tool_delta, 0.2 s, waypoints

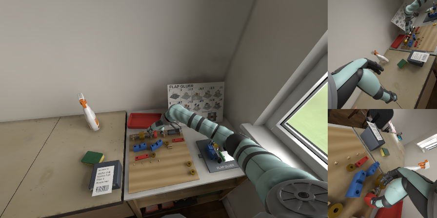R -22 582 445, -4 98 19, -98 0 -19, 44, tips 13 11 104, 18 68 105, 3 68 105. L -468 280 61, 0 100 0, -14 0 -99, 64, tips 13 -1 104, 17 -78 106, 3 -77 105. Base. Head -22 36. Camera 1399, 3 66 75, 100 -4 0

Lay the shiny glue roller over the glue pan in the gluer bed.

R478552513500495500501t500500500i500500500m500501500 L500500500t500500500m500500500 B500500500 E501500
